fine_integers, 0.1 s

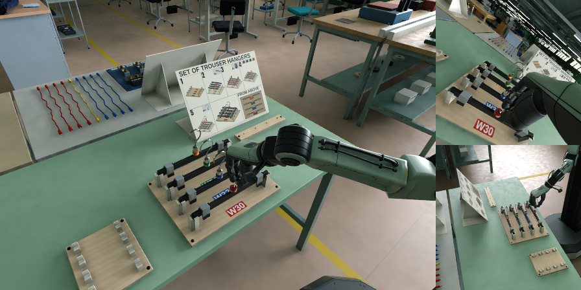R 571 140 142, 8 -3 -100, 93 -37 9, 6, tips 20 41 149, 28 65 150, 5 68 149, -16 61 145. Base. Camera 321 621 709, 43 -64 -63, -82 -57 2
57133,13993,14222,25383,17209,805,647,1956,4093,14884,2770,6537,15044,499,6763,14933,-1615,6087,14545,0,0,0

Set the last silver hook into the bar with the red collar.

57098,13982,14241,25384,17209,799,0,2140,5027,14589,2697,5910,14819,528,6448,14812,-1616,6082,14546,-18,0,3
